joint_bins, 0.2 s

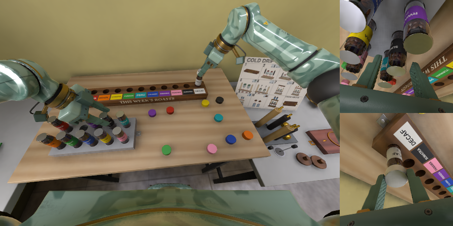R joints 89 33 -70 79 -124 99 128, 614 -150 128, 16 33 -93, -91 42 0, 36. L joints 95 79 -88 134 117 -76 0, 383 236 102, 12 -41 -90, 96 27 0, 49. Torso joints 279. Base. Head 0 56. Camera 162 0 452, 56 0 -83, 0 -100 0

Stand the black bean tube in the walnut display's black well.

138 118 114 117 121 141 124 63 123 127 126 126 122 133 125 49 128 128 128 128 128 128
